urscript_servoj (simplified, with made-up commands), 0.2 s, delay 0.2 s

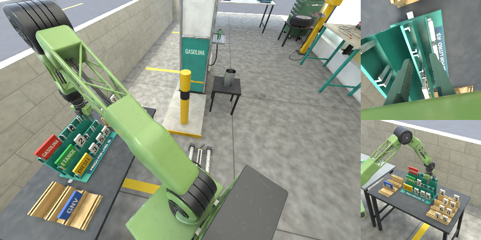R joints -4 51 98 1 31 -116, 899 54 211, 0 1 -100, -88 -48 0, 34. Torso joints 815. Base. Camera -8 136 966, 44 -50 -75, -75 -66 0
servoj([-0.0611, 0.8919, 1.7135, 0.0181, 0.5366, -2.0291])
rq_move(172)
set_torso([0.815])
set_base([0.000, 0.000, 0.0000])

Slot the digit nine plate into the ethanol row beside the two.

servoj([0.0472, 0.9314, 1.6238, 0.0163, 0.5843, -2.1325])
set_base([0.000, 0.000, -0.0003])
